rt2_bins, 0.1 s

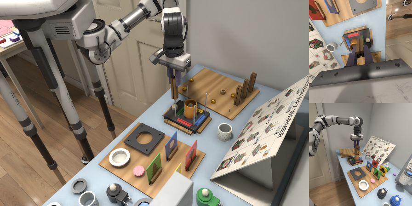R 585 -147 217, 0 0 -100, -86 51 0, 19. Base. Camera 647 -860 754, -15 73 -66, 99 13 -8

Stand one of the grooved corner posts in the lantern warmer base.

0 128 128 120 128 128 128 255 128 128 128
